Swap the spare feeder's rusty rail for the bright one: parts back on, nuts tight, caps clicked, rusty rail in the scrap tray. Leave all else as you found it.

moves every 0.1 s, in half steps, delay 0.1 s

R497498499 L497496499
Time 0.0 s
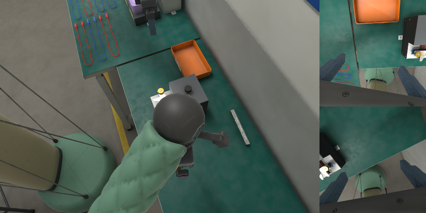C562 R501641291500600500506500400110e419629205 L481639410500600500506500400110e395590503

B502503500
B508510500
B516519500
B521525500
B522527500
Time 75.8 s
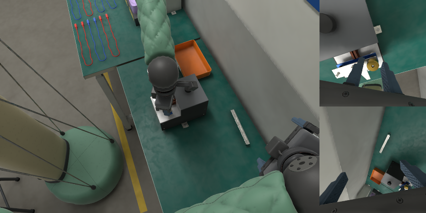C562 R558628294518580557443556440110e435630228 L492678343500600500472500404035e462578458

L497498503500510500500
hold
hold
L498496501500500500465
hold
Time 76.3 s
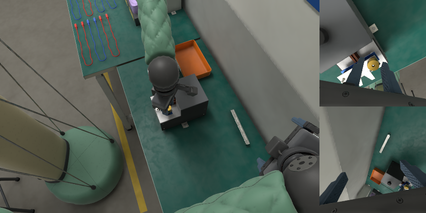C562 R558628294518580557443556440110e435630228 L491678343500600500456500410035e463577457

hold
hold
L499498503500486500500
L499498503500458500500
L499498503500430500500
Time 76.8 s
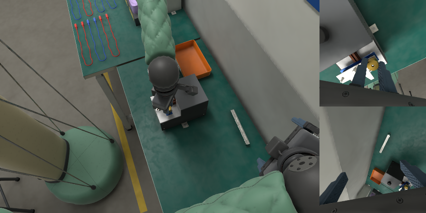C562 R558628294518580557443556440110e435630228 L491678343500600500463500407023e462577457

L499498503500408500500
L499498503500392500500
L499498503500388500500
L499498503500388500500
L499498503500390500500
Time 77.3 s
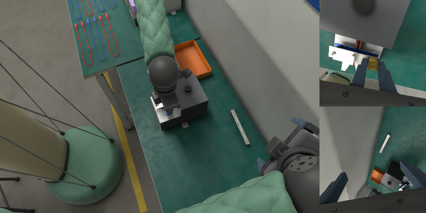C562 R558628294518580557443556440110e435630228 L491678343500600500547500412023e459585460

L499498503500390500500
L497498503502386499500
L497498503502388499500
L497498503500388500500
L497498503500386500500
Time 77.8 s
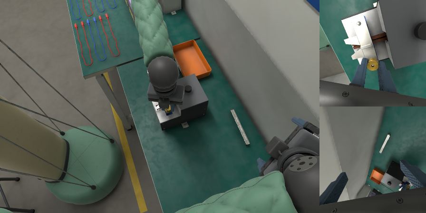C562 R558628294518580557443556440110e435630228 L492678343500600500600500492023e453596461

L497496503500390500500
L497496503500388500500e480544489
L497496503500388500500
L497496503500386500500
L497496503500386500500
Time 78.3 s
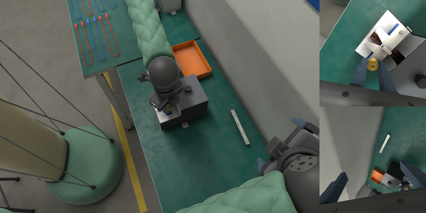C562 R558628294518580557443556440110e435630228 L492677343500600500560500580023e447608461

L497496503500390500500
L497494503500390500500
L497494503500388500500
L497494503500388500500
L497494503500388500500
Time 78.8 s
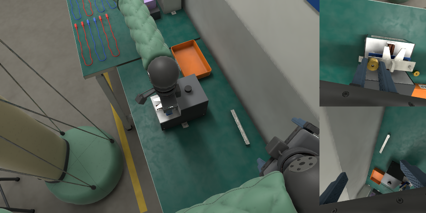C562 R558628293518580557443556440110e435630228 L492677343500600500466500594023e439621458

L497492503500390500500
L497492503500394500500
L497492503500410500500
L496494502500436500500
L496496502500468500500
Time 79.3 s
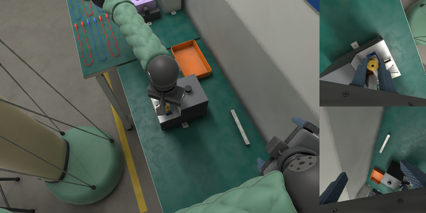C562 R558628294518580557443556440110e435630228 L492677343500600500405500532023e429634453

L499498503500490500500
hold
hold
L496482502
L498466501500508500500
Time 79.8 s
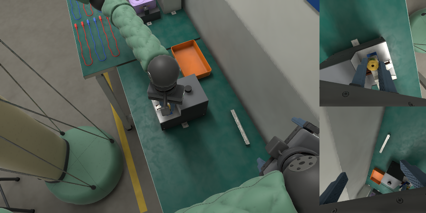C562 R558628294518580557443556440110e435630228 L492677343500600500403500523023e427636451

L500446496500530500500
L502440488500556500500
L503444481500582500500
L507456480500600500500
L506470478500610500500
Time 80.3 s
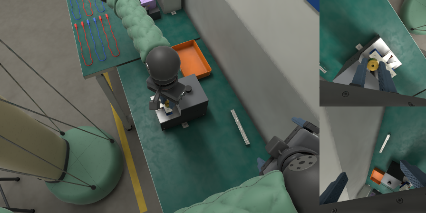C562 R558628294518580557443556440110e435630228 L492664340500600500423500564023e435628452

L506478478500612500500
L506486478498612501500
L507490480498614501500
L506498478500614500500
L506500478500614500500
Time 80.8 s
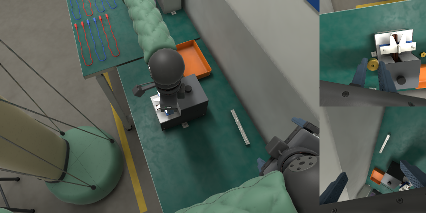C562 R558628294518580557443556440110e435630228 L495661334500600500512500599023e448612452

L506506478500614500500
L506508478498616501500
L506514478498614501500
L508516477498614501500
L506520478500612500500
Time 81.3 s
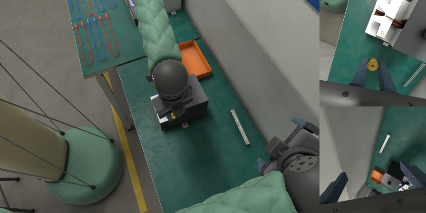C562 R558628294518580557443556440110e435630228 L497664328500600500591500542023e457600448

L506524478499612498500
L506530478498610501500
L505536481498606501500
L505544481500604500500
L506554482500600500500
